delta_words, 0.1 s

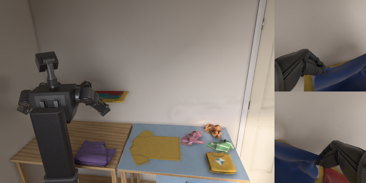R -539 650 1848, -28 80 52, 16 -50 85, 0, tips 9 35 105, 14 42 105, 3 40 106, -11 38 102, -24 40 92. L -778 651 1891, 73 65 24, -15 49 -86, 0, tips 13 -34 106, 20 -41 105, 6 -40 106, -8 -36 47, -18 -35 43. Base. Camera 1906, -2 36 93, 100 5 0

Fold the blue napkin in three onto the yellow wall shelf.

R left 3 down 5 near 15 tipnear 1t505517493i502489495m501494496r500500500l500500500 L left 3 down 5 near 16 tipnear 1t501482492i498507497m498508496r500500500l501501501 B500500500
